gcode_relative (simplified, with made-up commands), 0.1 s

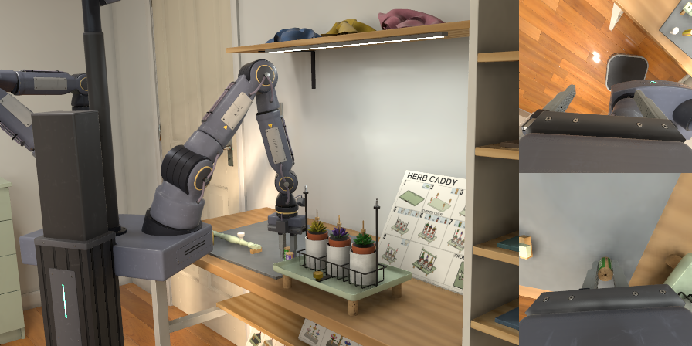R 292 -396 34, 0 0 -100, -12 -99 0, 23. L 221 269 338, 0 0 -100, 0 -100 0, 110. Base. Camera -1239 -980 564, 90 39 -17, 39 -92 -4

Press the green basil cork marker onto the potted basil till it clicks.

T1 G91 G1 X-0.3 Y0.0 Z1.3 A0.0 B0.0 C0.0 S0.0
